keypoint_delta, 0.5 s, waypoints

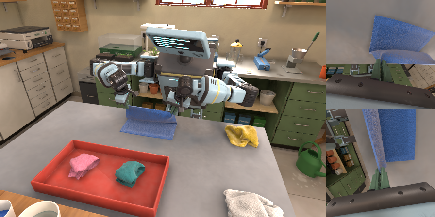R -191 556 980, 8 93 37, -20 38 -90, 3. L 66 553 920, -20 90 38, -94 -29 17, 4. Base. Camera 1476, 1 50 86, 100 -2 0

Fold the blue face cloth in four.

R488539446503490515505490525 L488539447511495517502492519 B500500500
